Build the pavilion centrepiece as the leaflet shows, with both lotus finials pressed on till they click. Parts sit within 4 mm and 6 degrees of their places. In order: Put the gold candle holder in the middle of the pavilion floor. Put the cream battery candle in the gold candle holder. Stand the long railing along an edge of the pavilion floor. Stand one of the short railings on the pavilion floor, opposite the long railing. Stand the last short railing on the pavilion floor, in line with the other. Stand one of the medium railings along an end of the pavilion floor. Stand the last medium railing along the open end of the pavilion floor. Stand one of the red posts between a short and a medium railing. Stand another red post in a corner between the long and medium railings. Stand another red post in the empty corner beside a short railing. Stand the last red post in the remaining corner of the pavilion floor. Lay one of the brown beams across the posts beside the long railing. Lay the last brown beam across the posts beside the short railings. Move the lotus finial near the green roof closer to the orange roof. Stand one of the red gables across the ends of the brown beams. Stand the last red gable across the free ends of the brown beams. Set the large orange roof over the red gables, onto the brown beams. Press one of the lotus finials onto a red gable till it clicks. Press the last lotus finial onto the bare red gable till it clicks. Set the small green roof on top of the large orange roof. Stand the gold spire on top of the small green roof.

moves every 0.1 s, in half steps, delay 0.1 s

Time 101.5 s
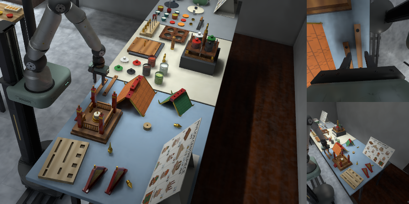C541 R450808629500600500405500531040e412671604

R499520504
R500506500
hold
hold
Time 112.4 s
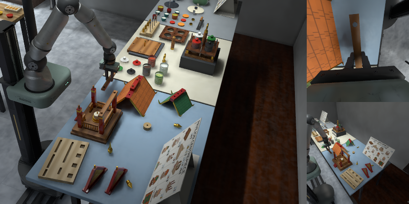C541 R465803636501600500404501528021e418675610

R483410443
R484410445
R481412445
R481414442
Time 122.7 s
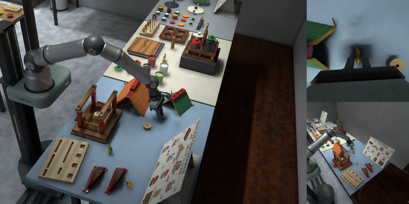C541 R544820578532594487461500408021e452713585

R500500500500500500516
hold
hold
hold
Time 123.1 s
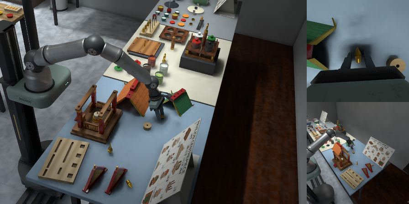C541 R544820578532594487461500408037e452713585

hold
R500482500
R500458500
R493438489500496500500
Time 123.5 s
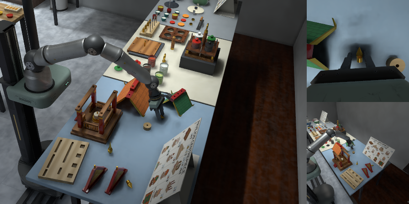C541 R544818578532594487461500408037e451712585

R481428473500490503500
R463442448500482506500
R447466429501472508493
R439482417501468508500
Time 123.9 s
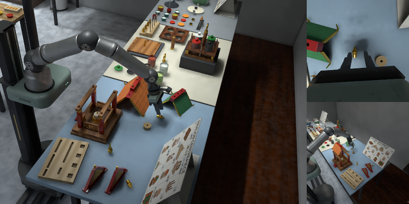C541 R540805572531594489468499405037e444703579

R437484413501468508500e445488417
R436484414501466508500
R437486413501466508500
R436484414501468508500
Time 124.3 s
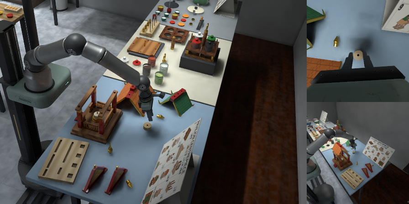C541 R527801553527596496493498400030e432700561

R436484414501468508500
R435484413501466508500
R437486413501466508500
R437484413499468507500
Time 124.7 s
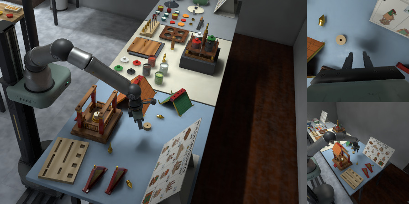C541 R512797534521598503518499402030e420700548

R436484412498468509500e455514457
R436484412496468507500e458514459
R436486412496468507500e460512466
R436486412495466506500e465514470
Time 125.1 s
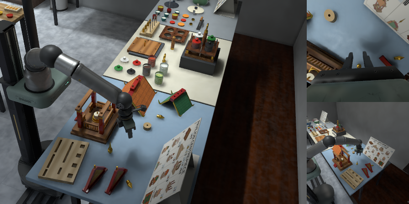C541 R499793514514599506542499409030e411703539

R436484412495466506500e468516473
R436484412494468508500e469516474
R436484412494468508500
R437484410495468506500
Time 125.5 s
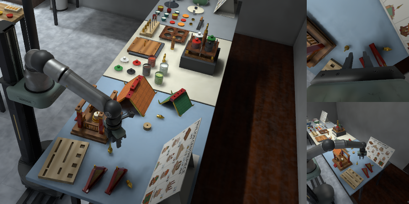C541 R484790495508600504564498423030e403706532

R439484411495468506500
R439486414495468506500
R442488420495470506500
R458504441496478505500
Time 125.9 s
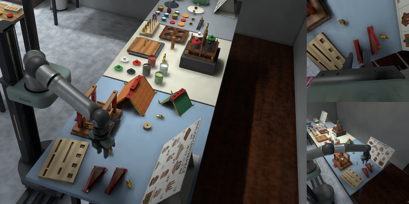C541 R471786475503600502581499441030e398711528

R479522469497488503500
R493524489
hold
R498500499
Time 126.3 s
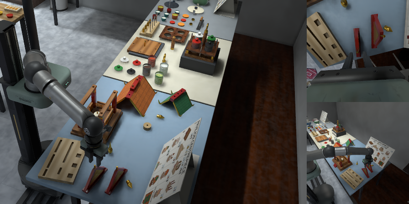C541 R465789467500600501587500450030e398715525

hold
R500500500
R502514501
R500534503
R499552502
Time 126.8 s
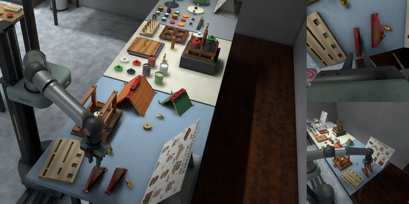C541 R465790467500600500587500450030e398715525

R500560500
R500556500e498526487
R500542500
R500524500
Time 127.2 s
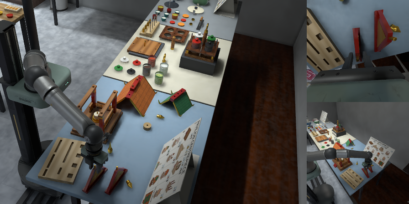C541 R465802467500600500587500450030e398720523

R502512501
hold
hold
R500500500500500500470
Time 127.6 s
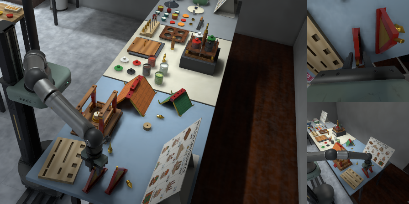C541 R465806467500600500586500450030e398721522

hold
hold
hold
hold
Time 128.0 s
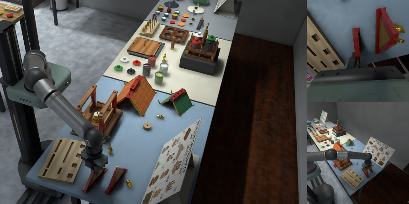C541 R465806467500600500586500450012e398721522

hold
R499476502
R500450506500502500500
R499428526500508500500
R500418547500516500500
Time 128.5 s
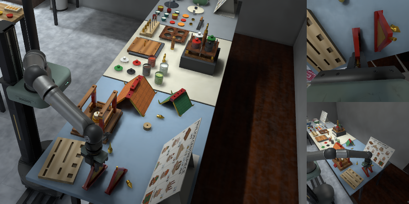C541 R465799468500600500586500449012e397718523

R501414564500522500500
R500420574500524500500e477424543
R498426580500526500500e477428546
R498428582502530501500
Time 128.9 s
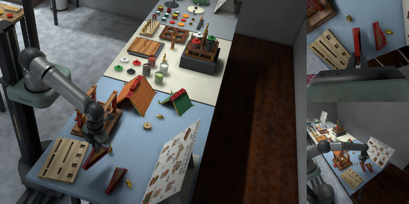C541 R465781483500600499576499435012e393702531

R500430584502530501500
R500430584502528501500
R499430585500528500500
R500432587500530500500
